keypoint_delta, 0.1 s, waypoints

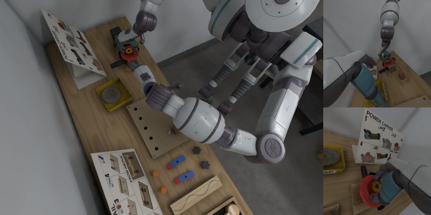R -189 891 758, -1 100 2, -98 -2 19, 48, tips 21 23 153, 34 92 155, 9 93 154. L -79 765 467, -17 93 31, 51 36 -78, 119, tips 21 14 151, 30 -130 153, 6 -130 154. Base. Camera 1868, 1 92 39, 100 -1 0

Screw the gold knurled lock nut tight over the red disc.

R502501503484500521510500470t500505500i500491500m500493500 L499500502500499497501501498t501500500i499499499m500500500 B500499500
